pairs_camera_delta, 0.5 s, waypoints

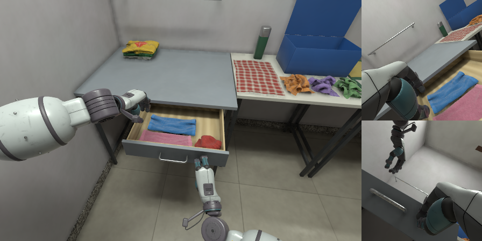R 78 182 747, -5 -33 94, -4 -94 -33, 0, tips 21 50 153, 30 64 155, 6 63 154. L -161 -28 749, 8 49 87, -27 85 -45, 34, tips 22 -31 153, 30 -86 154, 6 -85 155. Base. Head 8 44. Camera 1357, 0 -72 -69

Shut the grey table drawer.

R: position x=+1 y=-5 z=+6 thumb thumb_x=+0 thumb_y=+2 thumb_z=+0 index index_x=+0 index_y=-2 index_z=+0 middle middle_x=+0 middle_y=+0 middle_z=+0 | L: position x=+0 y=+0 z=+0 grip=-1 thumb thumb_x=+0 thumb_y=+0 thumb_z=+0 index index_x=+0 index_y=+0 index_z=+0 middle middle_x=+0 middle_y=+0 middle_z=+0 | base forward=+0 left=+0 turn_left=+0.0
